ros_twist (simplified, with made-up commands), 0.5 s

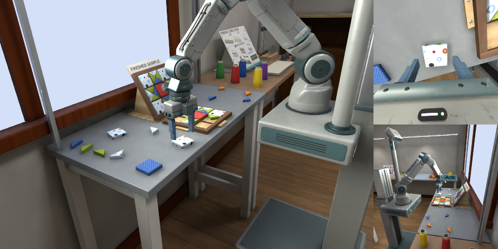R 365 401 886, 0 0 -100, -19 -98 0, 72. Base. Camera -170 1061 1300, 56 -72 -41, -80 -60 -4

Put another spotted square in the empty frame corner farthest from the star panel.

twist: {linear: {x: 0.000, y: -0.001, z: -0.031}, angular: {x: 0.00, y: 0.00, z: 0.00}}
gripper: {position: 0.072}
cmd_vel: {linear: {x: 0.000, y: 0.000}, angular: {z: 0.000}}
